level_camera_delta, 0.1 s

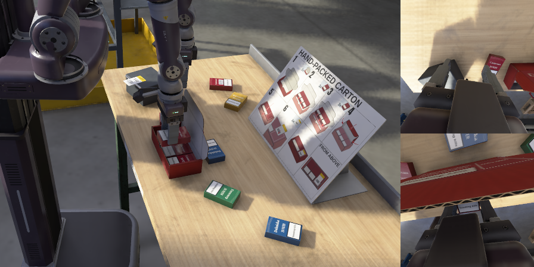R -36 766 991, 1 100 0, 35 0 -94, 54. L -13 749 1283, -1 100 -1, 14 -1 -99, 76. Base. Camera 858, 4 61 79, 100 -7 0

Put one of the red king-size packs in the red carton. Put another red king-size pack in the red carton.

R501500501500500500497 L543505540501504499500 B500500500
